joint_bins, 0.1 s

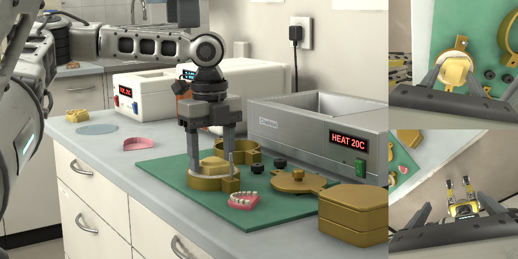R joints 153 7 -100 81 -29 100 -106, 278 29 1249, 0 0 -100, 0 -100 0, 110. L joints -13 103 10 103 102 -84 -54, 367 456 960, 0 0 -100, 94 35 0, 62. Torso joints 376. Base. Camera 212 -593 1271, 11 97 -23, 99 -13 -4

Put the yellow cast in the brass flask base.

128 128 128 128 128 128 128 255 128 127 128 128 127 129 128 123 128 128 128 128
